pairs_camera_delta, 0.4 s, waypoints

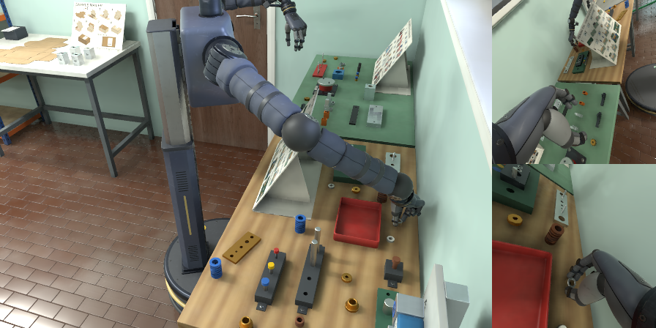R 469 170 1233, 4 83 56, 70 -43 58, 16, tips 15 29 124, 23 59 126, 6 61 125, -10 40 62, -21 40 56. L 209 -526 1784, 4 83 56, -45 -49 75, 57, tips 15 -11 124, 24 -82 125, 6 -83 126, -10 -40 66, -21 -40 59. Base. Camera 1672, -4 -83 -56

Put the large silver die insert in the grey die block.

R: position x=-1 y=-13 z=-10 grip=-15 thumb thumb_x=+1 thumb_y=+5 thumb_z=-1 index index_x=-1 index_y=-3 index_z=-1 middle middle_x=+0 middle_y=-1 middle_z=-1 ring ring_x=+0 ring_y=+1 ring_z=-2 little little_x=+0 little_y=+1 little_z=-1 | L: position x=+0 y=+0 z=+0 grip=-1 thumb thumb_x=+0 thumb_y=+0 thumb_z=+0 index index_x=+0 index_y=+0 index_z=+0 middle middle_x=+0 middle_y=+0 middle_z=+0 ring ring_x=+0 ring_y=+0 ring_z=+0 little little_x=+0 little_y=+0 little_z=+0 | base forward=+0 left=+0 turn_left=+0.0
